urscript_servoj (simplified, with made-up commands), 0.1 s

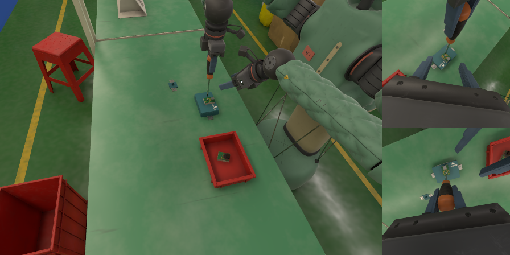R joints 124 35 -107 119 -65 80 86, 612 -50 220, 0 -1 -100, 16 99 -1, 29. L joints 107 53 -94 138 81 -49 33, 572 28 198, 34 -62 -71, -87 -48 0, 65. Torso joints 451. Camera 918 559 718, -22 -57 -79, -94 33 2
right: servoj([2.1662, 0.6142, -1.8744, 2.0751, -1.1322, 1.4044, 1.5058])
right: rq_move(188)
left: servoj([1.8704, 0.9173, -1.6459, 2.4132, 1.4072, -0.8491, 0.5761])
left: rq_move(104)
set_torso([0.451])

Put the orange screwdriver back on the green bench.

right: servoj([2.1172, 0.6252, -1.8167, 2.0749, -1.1581, 1.4442, 1.0713])
right: rq_move(255)
left: servoj([1.8711, 0.9172, -1.6454, 2.4125, 1.4099, -0.8485, 0.5729])
set_torso([0.450])
